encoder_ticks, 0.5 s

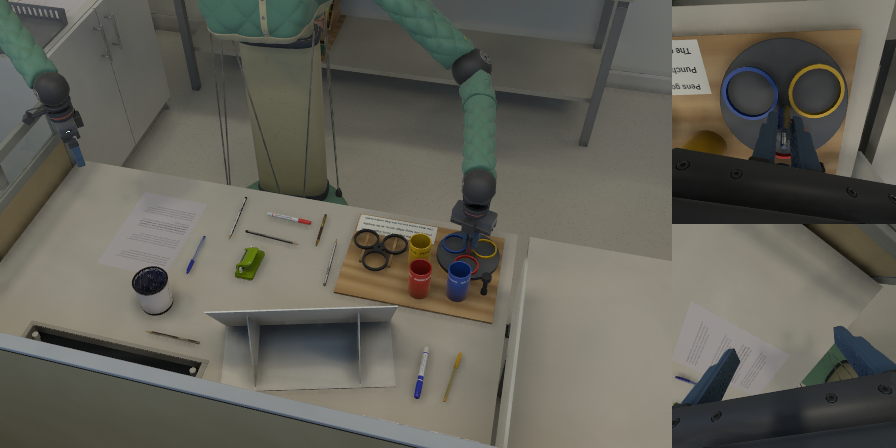R joints 72 77 -95 124 -107 73 -79, 563 -424 221, 0 0 -100, -78 -63 0, 110. L joints -1 49 3 91 49 -92 158, 607 692 65, 0 0 -100, 35 94 0, 15. Torso joints 837. Base. Camera 1947 601 1519, -67 -14 -72, -17 98 -3
2867,2925,963,3455,832,2878,1145,110,2039,2603,2085,3082,2603,1002,3847,15,837,0,0,2048

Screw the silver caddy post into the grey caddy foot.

2868,2924,963,3455,833,2879,1144,110,2047,2708,1966,3083,2701,1091,3227,0,836,0,0,2048
